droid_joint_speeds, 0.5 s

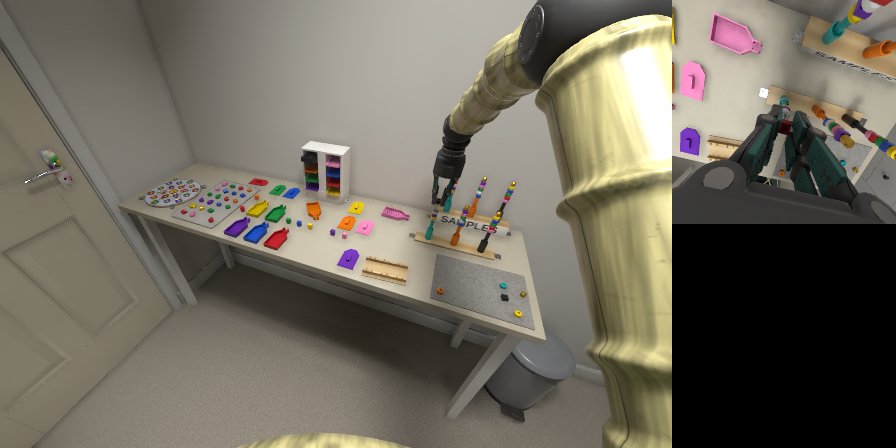R joints 130 -4 -6 73 8 -57 9, 916 -222 988, 1 0 -100, -24 -97 0, 15. Torso joints 594. Camera 136 12 1455, 78 11 -62, 14 -99 0

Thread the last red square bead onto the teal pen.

[-0.07, 0.00, 0.01, 0.01, 0.00, 0.07, 0.00, 0.75, 0.000]
